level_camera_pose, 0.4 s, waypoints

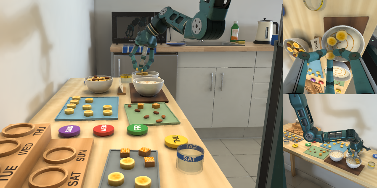R -6 189 1138, -24 96 -16, 88 14 -46, 23, tips 0 -20 152, 17 10 152, -18 10 152. Base. Camera 1109, 0 26 96, 100 0 0
R499547534476596484588514454023t500500500i500500500m500500500 B500500500

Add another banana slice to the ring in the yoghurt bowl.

R498552534477596485588514455008t500503499i495497498m504498499
